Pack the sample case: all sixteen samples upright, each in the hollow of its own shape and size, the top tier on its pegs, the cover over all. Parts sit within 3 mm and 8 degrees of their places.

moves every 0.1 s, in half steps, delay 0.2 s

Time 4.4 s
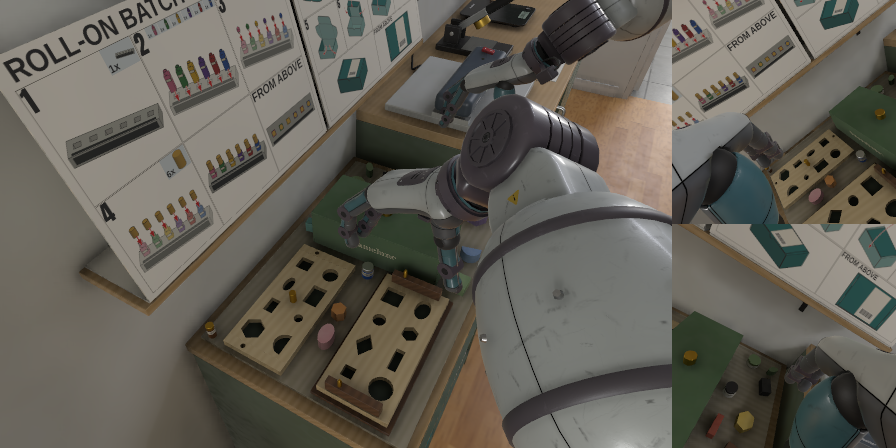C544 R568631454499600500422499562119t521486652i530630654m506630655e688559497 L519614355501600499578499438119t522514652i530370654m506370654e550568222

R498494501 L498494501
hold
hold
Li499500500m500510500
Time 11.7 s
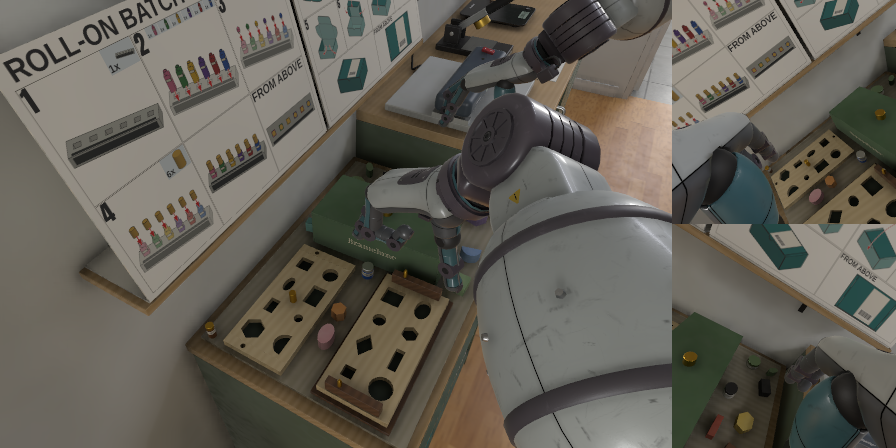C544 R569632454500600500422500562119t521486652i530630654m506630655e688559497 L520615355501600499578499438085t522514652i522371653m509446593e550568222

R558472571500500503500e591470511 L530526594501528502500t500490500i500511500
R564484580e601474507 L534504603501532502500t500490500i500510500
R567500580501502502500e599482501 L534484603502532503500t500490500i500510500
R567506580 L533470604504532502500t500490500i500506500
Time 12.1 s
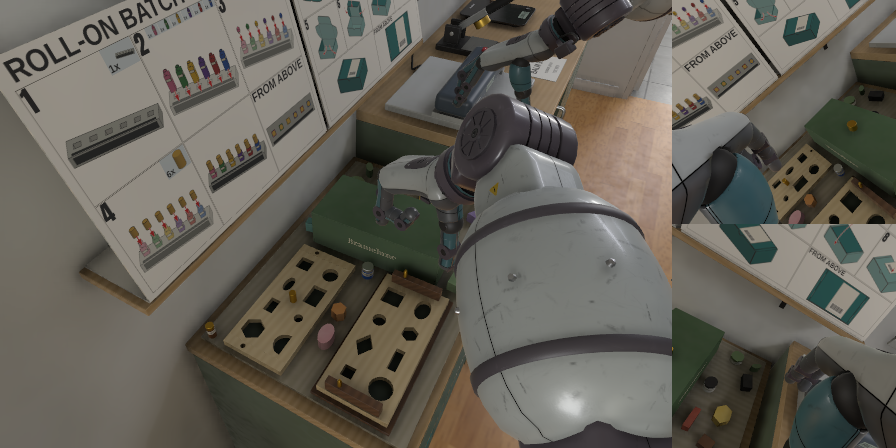C544 R579626466498600501422498562119t521486652i530630654m506630655e701554498 L525620371501600500567500425065t522503653i522389654m509446593e547582234

R567510580 L530476601503530500500t500489500i500505500
R568504582 L530502597503530500500t500489500i500504500
R565494581501502502500 L529530592503528500500t500493500i501509500m500500498
R562482576e583474485 L526560582503524500500t499500500i500501500m500500499
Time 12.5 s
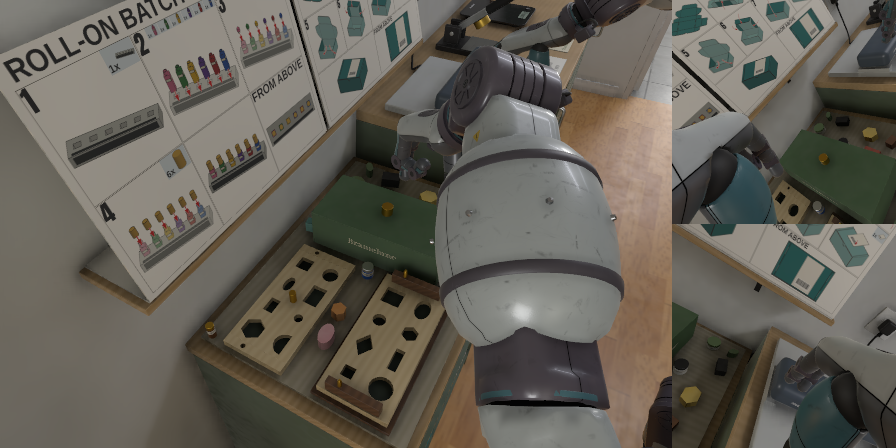C544 R592627482498600501422498563119t521486652i530630654m506630655e721552498 L532616392500600502548501412048t522490653i522397654m509446593e541592254

R555476567e573472485 L522578573503520500500t500499500i499500500
R542478551 L520594562503518500500t500498500i499498500m500500501
R529486534 L518600553503516500500
R514494517 L514602544503514500500
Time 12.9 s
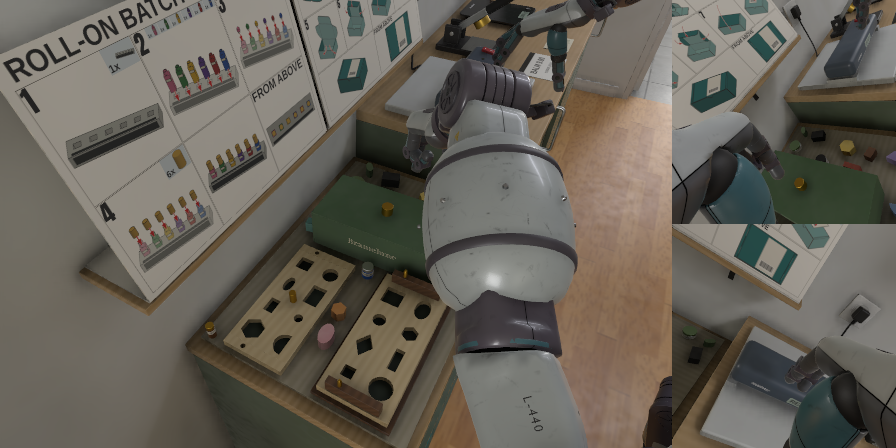C544 R605624497497600502423496563119t521486652i530630654m506630655e738547495 L537628409500600502532502405042t521486653i521401654m509446592e541601269

R505498507501500502500 L511598536503510500500
L509582526503506500500
L505560514501504502500
L501532504
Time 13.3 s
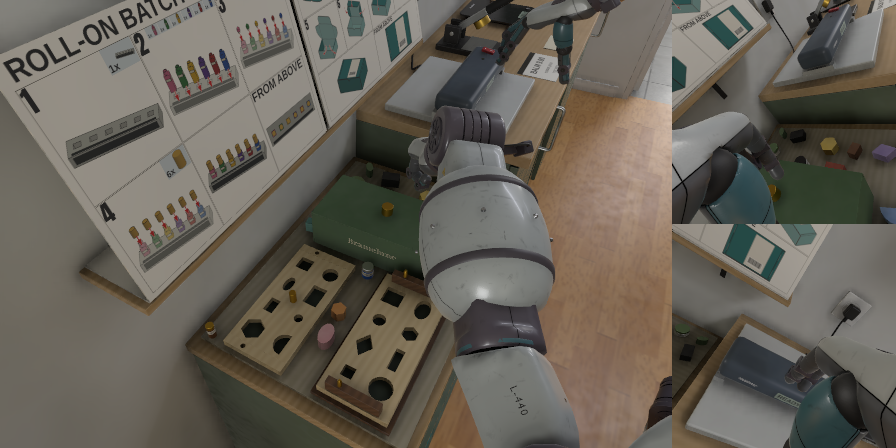C544 R608623500497600502423496563119t521486652i530630654m506630655e743546493 L540648418500600503523503403040t522484653i521401654m509446593e546609276

hold
hold
hold
L506512515502486499500
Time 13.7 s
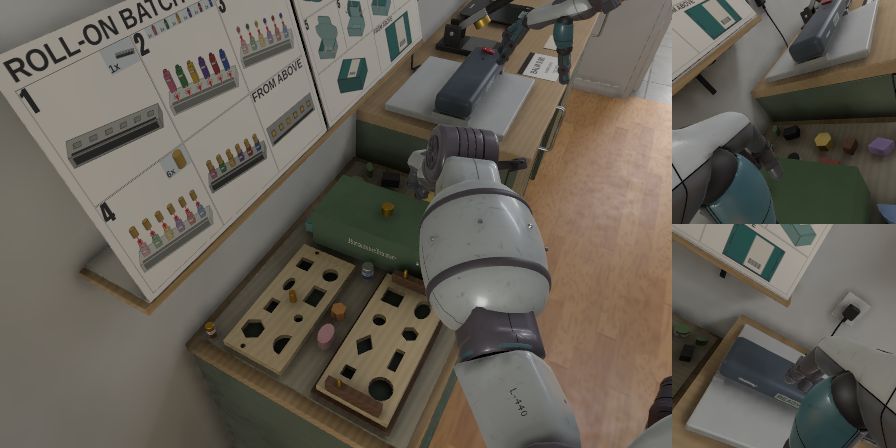C544 R608623500497600503423496563119t521486652i530630654m506630655e743546493 L541654419500600503522503403040t522484653i521401654m509446593e548612277

L513522535502472499500
L523524560500460500500e533554570
L526510577498450501500e538556598
L531500588498444501500e547556618
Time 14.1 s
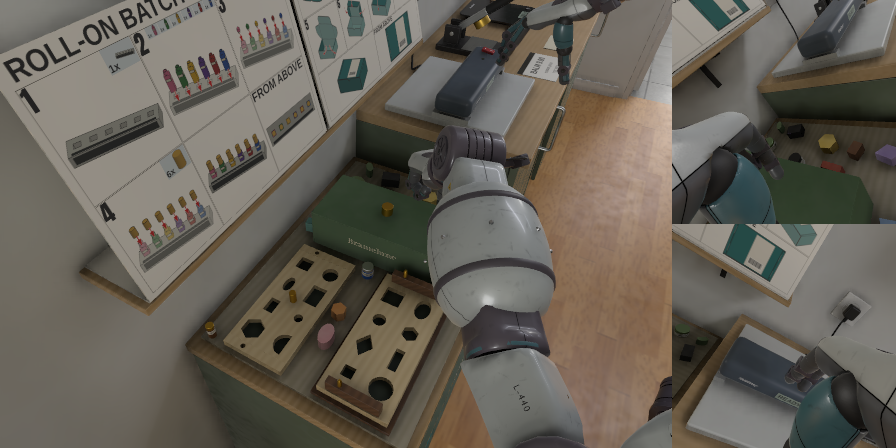C544 R608623500497600503423496563119t521486652i530630654m506630655e743546493 L542657424500600504534504406040t522484653i521401654m509446593e550616280

L531498588498444501500e555550625
R500500500 L528522574500450503500e557546607
L521552554500456503500e558542581
L514580534500462503500e558540554
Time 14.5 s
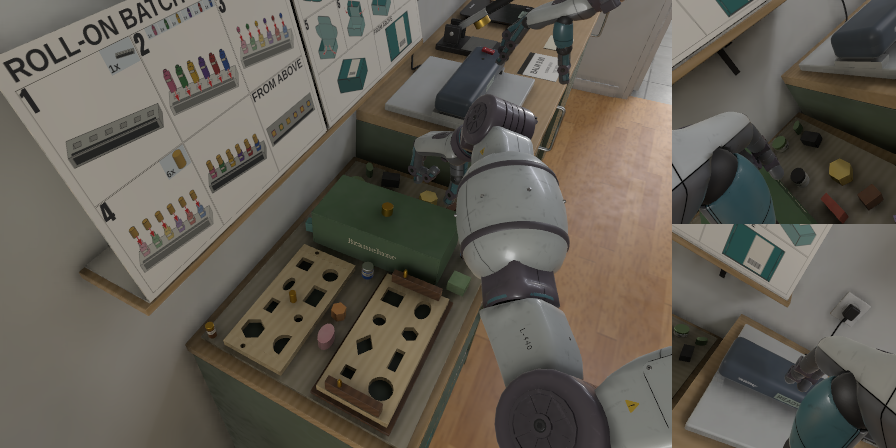C544 R608623500497600503423496563119t521486652i530630654m506630655e743546493 L548657441499600503566503425040t522484653i521401654m509446593e559627301

L509588523500468503500e554534538
L505580511500476503500e542526521
L503558505500486503500
L502528503501494502500
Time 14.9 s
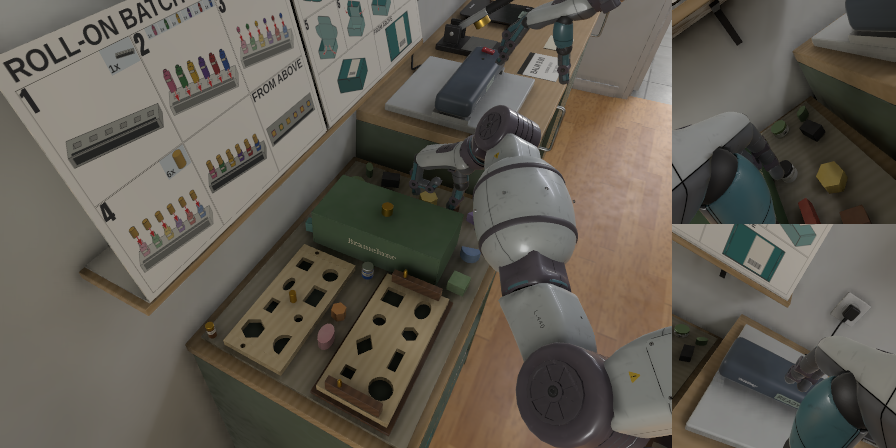C544 R607623500497600503423496563119t521486652i530630654m506630655e743546493 L551673448498600502582503443040t522484653i521401654m509446593e571635314

L503512500500498500500
hold
hold
L500514500t500498500i500502500
L500526500500500503500t499495500i500505500
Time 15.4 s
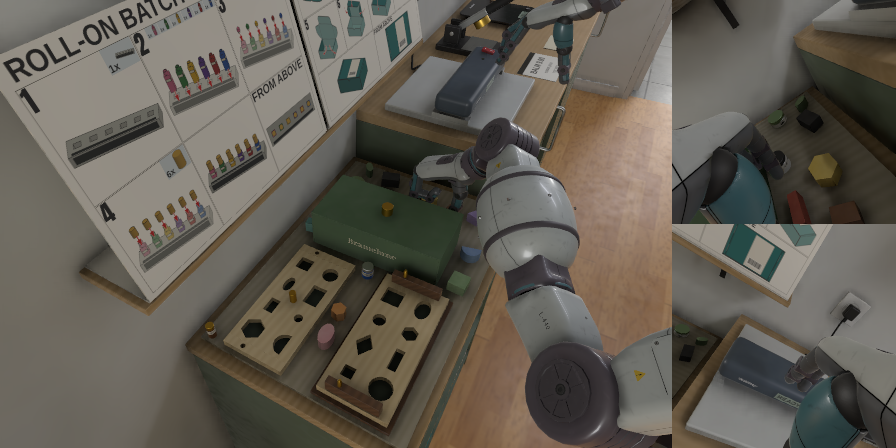C544 R608622500497600503423496563119t521486652i530630654m506630655e743546493 L551678448497600502585504447040t522484653i521401654m509446593e575637315

L500530500
L500526500t500496500i501505500
L500520500500502500500t500496500i500505500
L502516499i500505500
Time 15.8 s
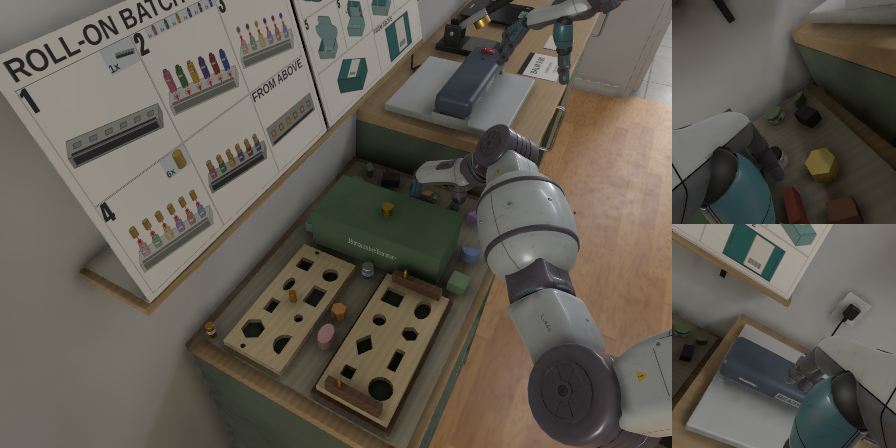C544 R608623500497600502423496563119t521486652i530630654m506630655e743546493 L551682448496600502585504447035t521480653i521404655m509446593e576638315

L500508500t500496500i500504500
Lt500496500i500505500
Lt500496500
Lt500496500i500505500
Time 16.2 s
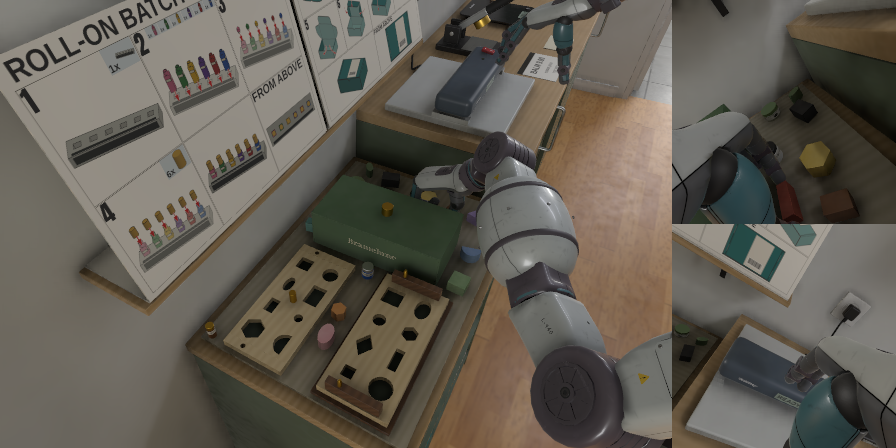C544 R607623500497600503423496563119t521486652i530630654m506630655e743546493 L551685448496600501584504446028t521476653i522410655m509446593e577638315

Lt500496500i500505500
Lt500498500i500502500
Lt501495499i501505499m500500498
Lt501491498i501508498m500501496
Li501509498
Lt501490498i501510498m500500496
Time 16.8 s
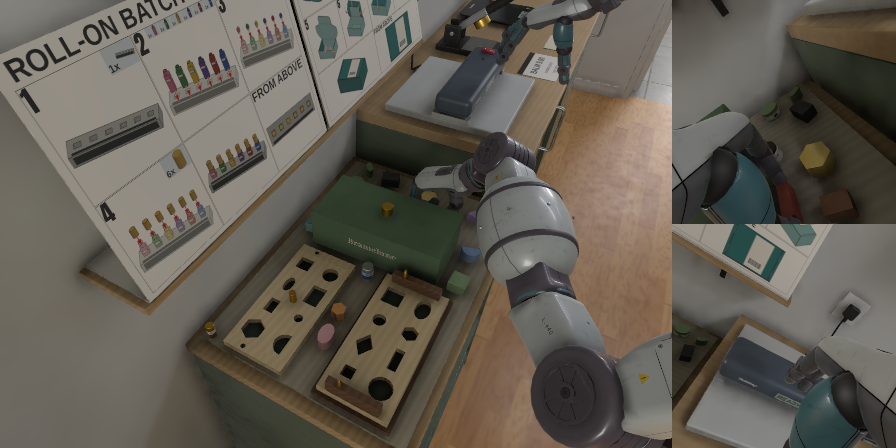C544 R608623500497600503423496563119t521486652i530630654m506630655e743546493 L551685448496600502584504446023t521473653i522414655m509446593e577638315

Lm500500496
L500498500m500500496
L500490500m500500496
L500480500
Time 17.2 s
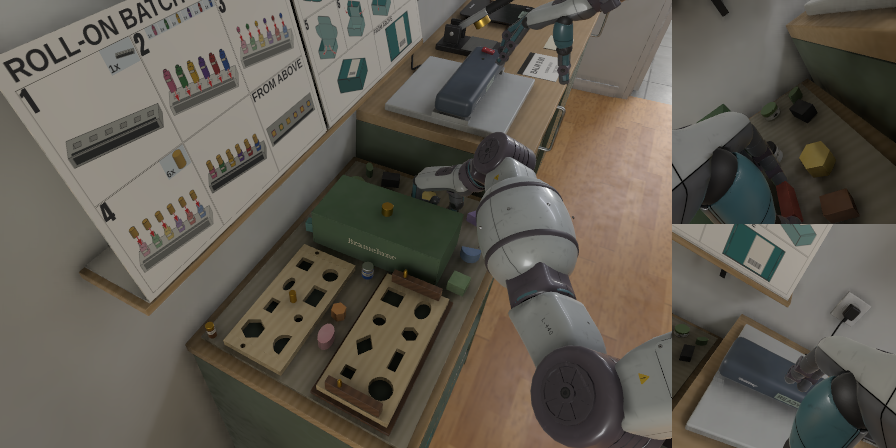C544 R608623500497600503423496563119t521486652i530630654m506630655e743546493 L551685448496600502584504446021t521472653i522414655m509446587e577638315

L499458498m500500496e484490502
L498438497500502500500e476484500
L497414495500510500500m500499497e468478496
L497400490499518498500e460474489
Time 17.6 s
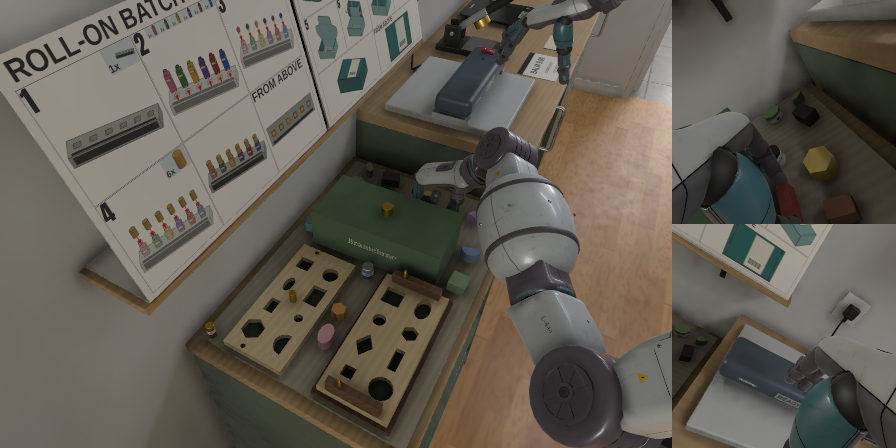C544 R608623500497600502423496563119t521486652i530630654m506630655e743546493 L551681448496600502584505446021t521472653i522414655m509446583e575638315

L494394477500530500500e446464469
L488400462500542500500m500499498e435456446
L480416441500552500500e429448418
L475438424499556498500e431444397
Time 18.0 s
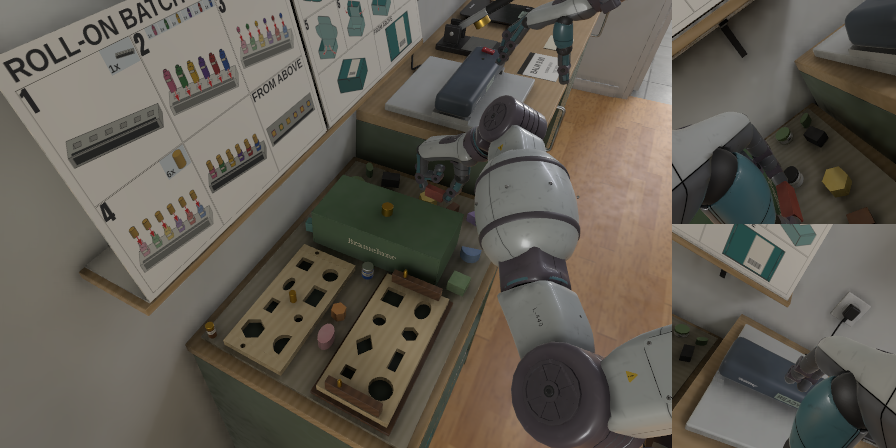C544 R608623500497600502423496563119t521486652i530630654m506630655e743546493 L551662446496600502577505437022t521472653i522414655m509445580e567632312

L471460408499554498500e439440379
L468472400500552497500
L466486394500548497500
L466494394500544497500
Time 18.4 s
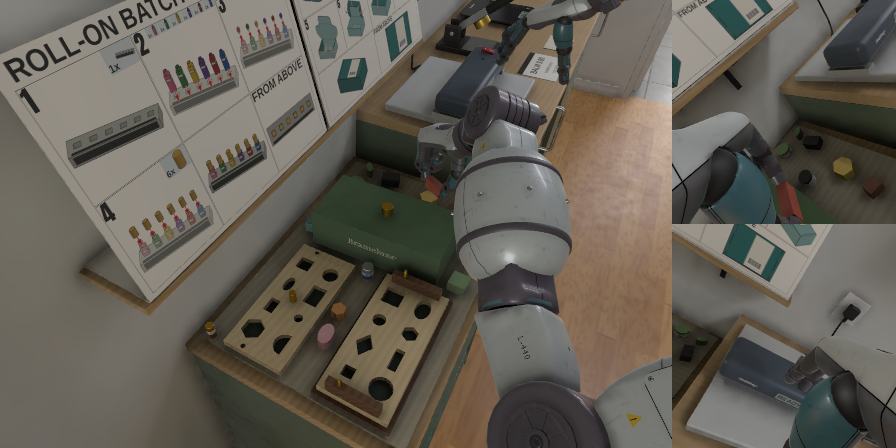C544 R607623500497600502423496563119t521486652i530630654m506630655e743546493 L546649431496600503549505413022t521472653i522414655m509444578e554621293

L468502393499540496500
L467506391498538497500
L465510392499538498500
L466512394500538497500
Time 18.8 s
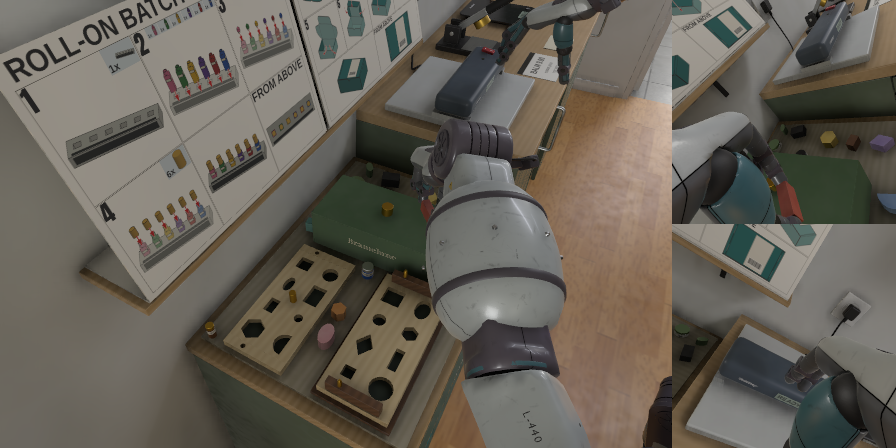C544 R608623500496600502423496563119t521486652i530630654m506630655e743546493 L539647410498600504520504402022t521472653i522414655m509444578e547608267

L466518394500538497500
L466522394499538498500
L466530397499540498500
L467536398498540497500
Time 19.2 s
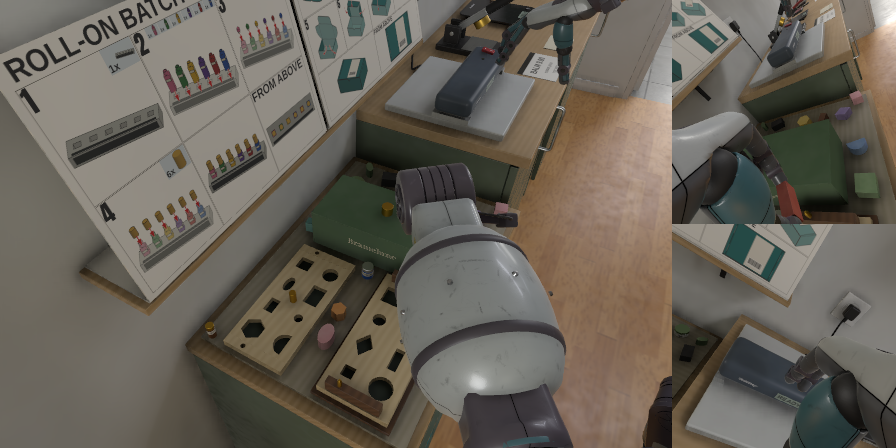C544 R608623500496600502423496563119t521486652i530630654m506630655e743546493 L532649388499600504494504400022t521472653i522414655m509444578e546594247

L469552404498538497500
L471566415499534498500
L477582433499528498500
L482588451497520500500
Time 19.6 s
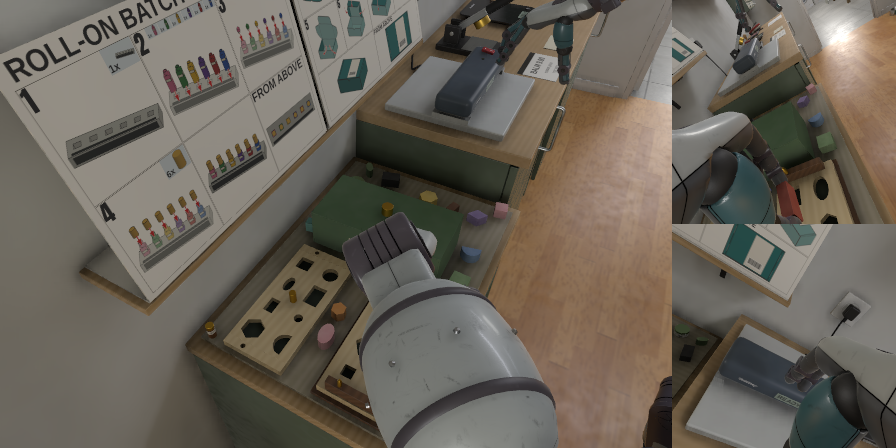C544 R608623500496600503423496563119t521486652i530630654m506630655e743546493 L526657368501600504467504406022t521472653i522414655m509444578e548586236

L493580473497510500500
L496562488497504500500
L499536496
hold
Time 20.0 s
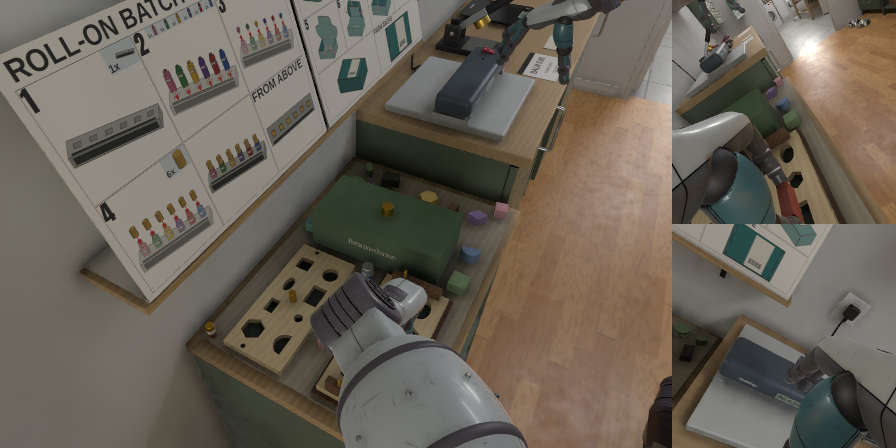C544 R607623500497600503423496563119t521486652i530630654m506630655e743546493 L522673357502600504453504412022t521472653i522414655m509444578e551590235

L500500500501500502500
hold
L500500500500500500500
L500502500
